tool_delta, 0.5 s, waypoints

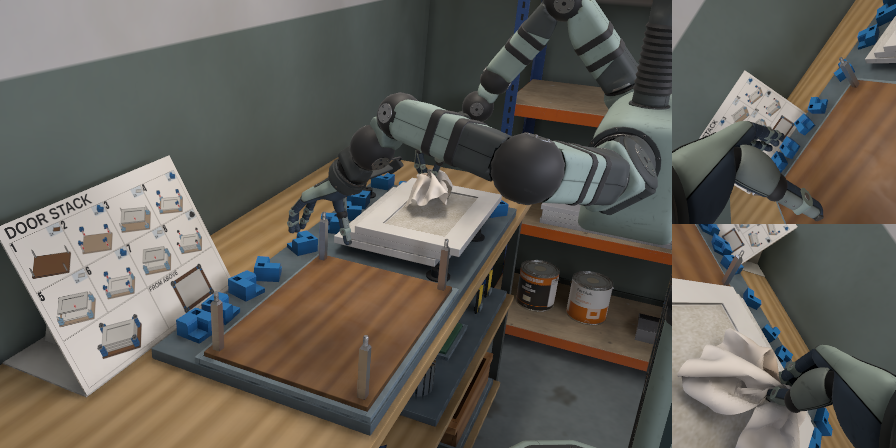R 234 552 1537, -1 100 1, -98 -1 21, 1, tips 13 29 105, 18 42 105, 4 43 106, -11 38 102. L -7 497 1085, 0 100 0, 83 0 -55, 81, tips 13 10 103, 18 -89 104, 3 -89 105, -11 -90 102. Base. Camera 716, 1 41 91, 100 -3 0

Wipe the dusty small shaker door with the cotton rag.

R500499551500500500499t504534483i497480490m501489494r500500501 L500499500500500500500 B500500500
